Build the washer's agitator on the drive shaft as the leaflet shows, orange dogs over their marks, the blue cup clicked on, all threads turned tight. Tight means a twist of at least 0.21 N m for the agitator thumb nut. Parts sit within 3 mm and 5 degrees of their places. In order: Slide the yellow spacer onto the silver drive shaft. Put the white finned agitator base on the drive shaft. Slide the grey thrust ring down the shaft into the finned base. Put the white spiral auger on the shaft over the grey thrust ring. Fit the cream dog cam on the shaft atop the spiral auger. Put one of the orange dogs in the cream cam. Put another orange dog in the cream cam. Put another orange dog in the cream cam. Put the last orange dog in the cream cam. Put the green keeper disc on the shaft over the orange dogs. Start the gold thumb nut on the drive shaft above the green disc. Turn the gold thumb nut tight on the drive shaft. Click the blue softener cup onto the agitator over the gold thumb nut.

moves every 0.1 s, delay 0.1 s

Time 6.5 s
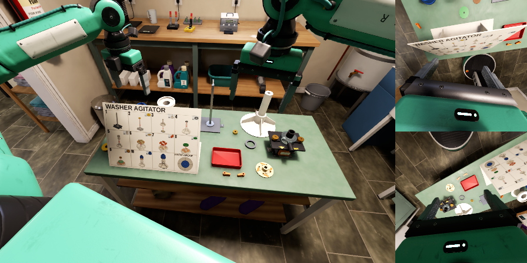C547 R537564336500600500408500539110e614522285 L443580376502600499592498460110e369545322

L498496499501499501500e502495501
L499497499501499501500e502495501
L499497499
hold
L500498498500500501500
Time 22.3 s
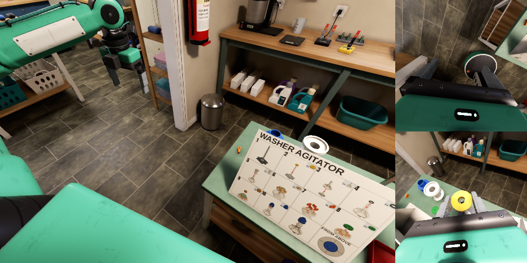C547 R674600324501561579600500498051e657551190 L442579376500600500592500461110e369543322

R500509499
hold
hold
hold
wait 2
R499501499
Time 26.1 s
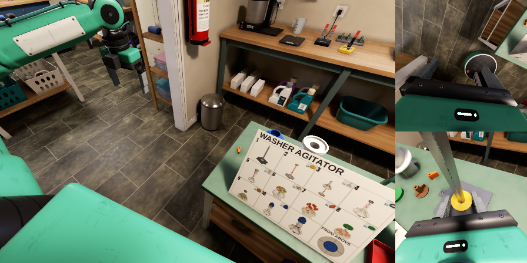C547 R674668324501560580600499499051e655584205 L442579376500600500592500461110e369543322

hold
hold
R500500499500500500500
hold
hold
hold
R500499499
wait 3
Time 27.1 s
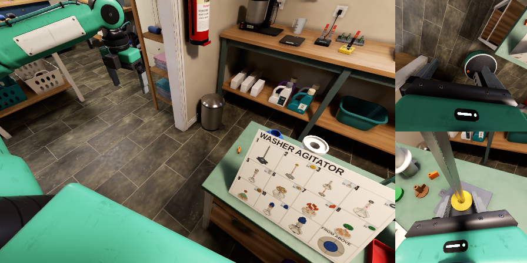C547 R674668324501560580600500499051e655584204 L442579376500600500592500461110e369543322

R500499499500500500513
hold
hold
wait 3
R499497497
R499491488
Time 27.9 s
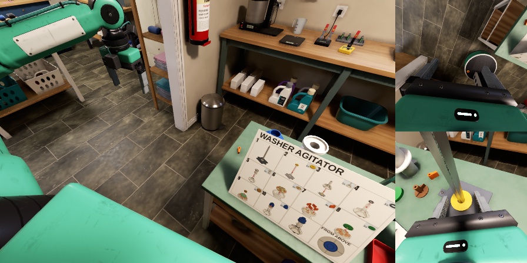C547 R674668324501560580600500499064e655584204 L442579376500600500592500461110e369543322

R499481480
R499463478
R499447483
R500438491e503460480
R500435498499500501500e500471481
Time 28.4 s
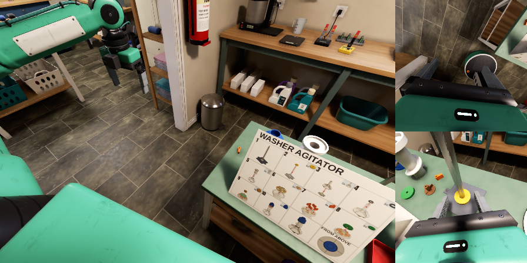C547 R674651315502560580600499498064e657567193 L442579376500600500592500461110e369543323

R500434500e499479483
R500434500
R500434500
R499435500500499500500
R500438500
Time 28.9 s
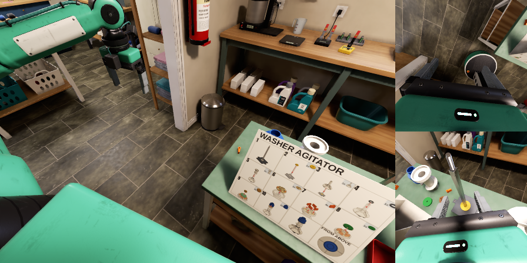C547 R674617315501561579600500498064e656559183 L442579376500600500592500461110e369543323

R499443500
R500457500
R499471500
R499485500
hold
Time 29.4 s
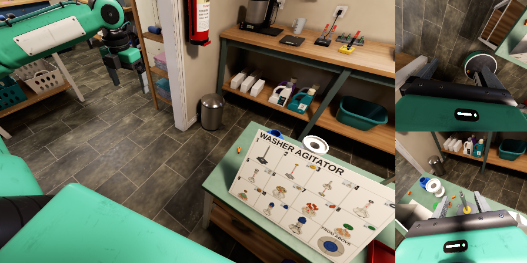C547 R674594316501561579600500499064e655557181 L442579376500600500592500461110e369543323

hold
hold
B501498496
B504492485
B508485469
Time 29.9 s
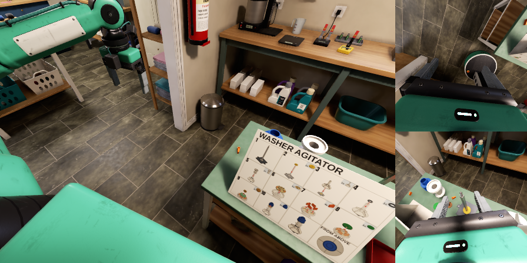C547 R675593316501561579600500499064e657557181 L442579376500600500592500461110e370543322

B511478455
R505502498 B514471444
B516466435
B517464429
B517463427
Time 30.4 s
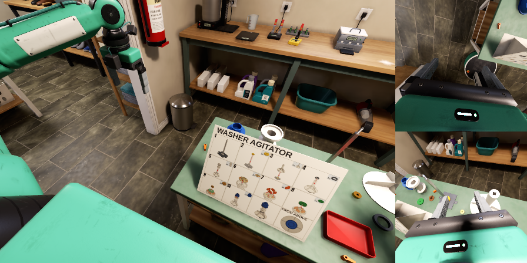C547 R674594315501561579600500499064e655557181 L442579376500600500592500461110e369543322

B517464428
B516466432
B514471442
B511477454
B508484467
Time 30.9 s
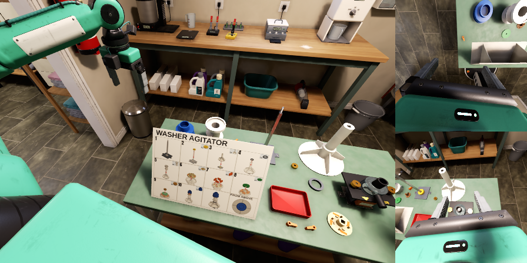C547 R674594315500561579600501499064e654557181 L442578376499600500592500461110e367543322

B504492482
hold
hold
hold
hold
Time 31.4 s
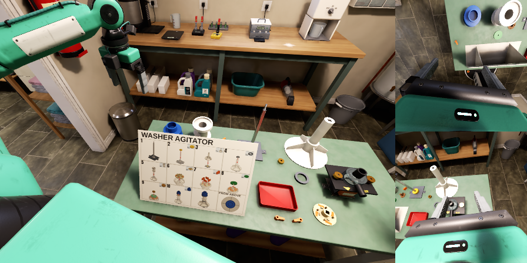C547 R674593316501561579600500499064e656557181 L442579376500600500592500461110e369543322

R500501501499500500506 L501499499
R493503510495498500500
R484505522491496500500
R476510536485493499500
R472513544481492498500
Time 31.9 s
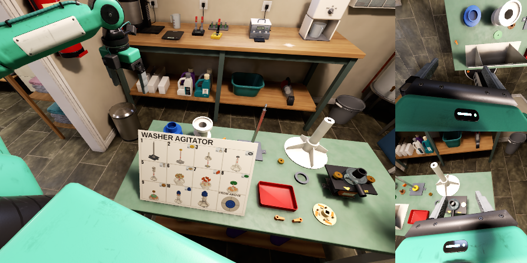C547 R669596325496571571600501505070e658557194 L442579376500600500592500461110e369543323

R469514549479491498500
R468514549479491497500e498491584 Le501500501
R467514549479491496500
R469512548479491495500
R469513548479491495500
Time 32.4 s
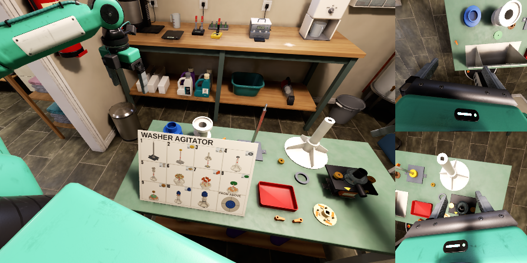C547 R653604351492592538598500521070e655553237 L442579376500600500592500461110e369543322

R470513548479491494500
R472512546481492493500
R474510542483492493500
R480508532487494495500
R486505521491496496500
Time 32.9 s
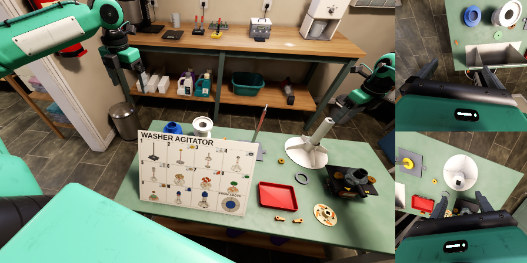C547 R639610373498600504594501535070e631552278 L442579376500600500592500461110e369543321

R495502509496498498500
R499500501499499499500
hold
hold
R500499499
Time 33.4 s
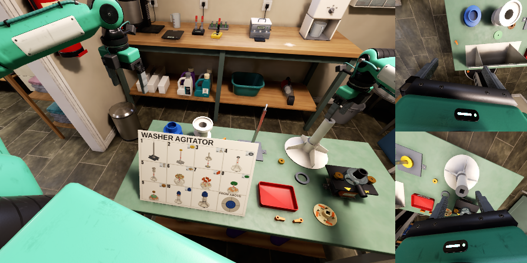C547 R637611376500600500593500537070e625552284 L442579376500600500592500461110e368543322

hold
R500505500
R502515500
R502522501
R501524500
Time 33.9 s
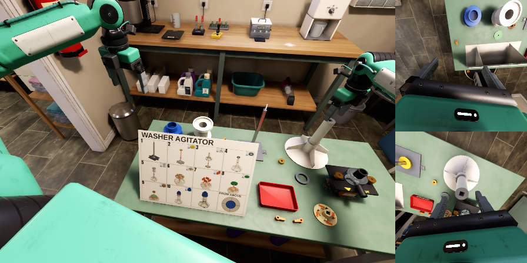C547 R638617377500600500593500537070e624555285 L442579376500600500592500461110e369543322

R500521499
R500517499
R500512498
hold
hold
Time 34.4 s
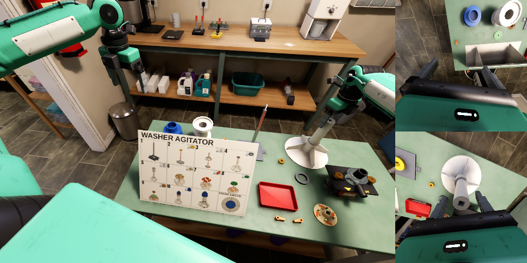C547 R638625377500600500593500537070e623560286 L442579376500600500592500461110e369543321

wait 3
R501499498
R501499497
R501499497
hold
hold
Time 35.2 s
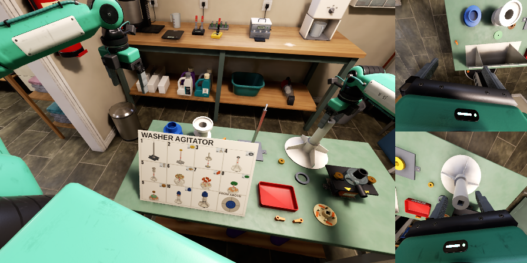C547 R638625377500600500593500537070e624559285 L442579376500600500592500461110e369543322

hold
R500499498500500500461
hold
hold
hold
hold
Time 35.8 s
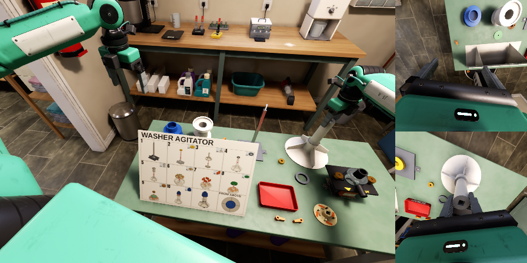C547 R638625377500600500593500537037e624559285 L442579376500600500592500461110e369543322

R500499498500500500492
R499493498
R498481497
R492465495
R481452490
R471448485
